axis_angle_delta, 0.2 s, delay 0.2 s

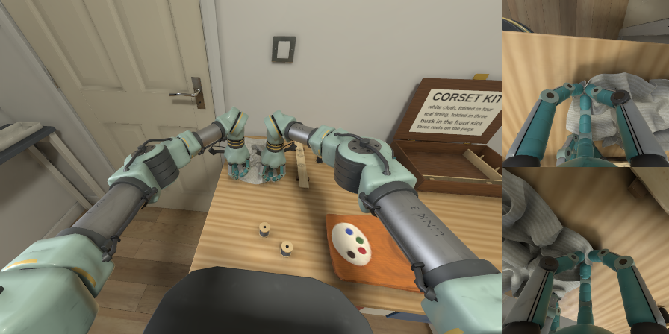R 637 -11 15, 3 1 -100, -99 -12 -3, 10, tips 0 -11 147, 12 7 146, -13 7 146. L 636 121 16, 0 0 -100, 83 56 0, 6, tips 0 9 147, 10 -6 147, -10 -6 147. Base. Camera 108 10 553, 73 8 -68, 11 -99 0

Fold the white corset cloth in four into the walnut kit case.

right position: 0.0 0.0 -0.3; rotation: -0.66 0.66 -0.36 0.1; gripper: 0.0; thumb: 0.0 0.9 0.0; index: -0.5 -0.3 0.0; middle: 0.7 -0.4 0.0
left position: 0.0 0.0 -0.4; rotation: 0.26 0.96 -0.12 0.2; gripper: 0.0; thumb: 0.0 -0.5 -0.1; index: -0.3 0.2 -0.1; middle: 0.3 0.2 -0.1
base: 0.0 0.0 0.0
